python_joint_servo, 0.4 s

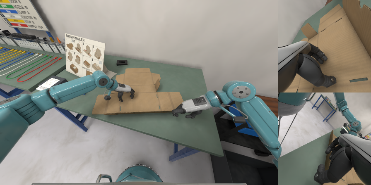R joints 25 49 -11 123 94 -84 -46, 374 -198 894, 1 18 -98, 3 98 18, 22, tips 17 21 106, 17 73 107, 6 44 75. L joints 73 35 -77 90 77 -51 -14, 542 83 818, 0 0 -100, -44 90 0, 52, tips 15 -14 125, 21 -81 125, 4 -81 125. Torso joints 250. Base. Head 0 49. Camera 168 0 1302, 66 0 -75, 0 -100 0
right.servo_j([0.433, 0.850, -0.194, 2.154, 1.640, -1.474, -0.807])
right.gripper.move(0.022)
right.move_thumb(0.017, 0.021, 0.106)
right.move_index(0.017, 0.073, 0.107)
right.move_middle(0.006, 0.044, 0.075)
left.servo_j([1.282, 0.605, -1.339, 1.564, 1.342, -0.891, -0.248])
left.gripper.move(0.052)
left.move_thumb(0.015, -0.014, 0.125)
left.move_index(0.021, -0.081, 0.125)
left.move_middle(0.004, -0.081, 0.125)
torso.move(0.250)
base.move(0.000, 0.000, 0.000)
head.move(0.002, 0.849)

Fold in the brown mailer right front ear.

right.servo_j([0.445, 0.830, -0.228, 2.048, 1.646, -1.496, -0.939])
right.move_thumb(0.016, 0.022, 0.106)
right.move_index(0.016, 0.073, 0.107)
left.servo_j([1.263, 0.609, -1.343, 1.552, 1.342, -0.873, -0.266])
left.gripper.move(0.059)
left.move_thumb(0.015, -0.008, 0.125)
left.move_middle(0.004, -0.082, 0.126)
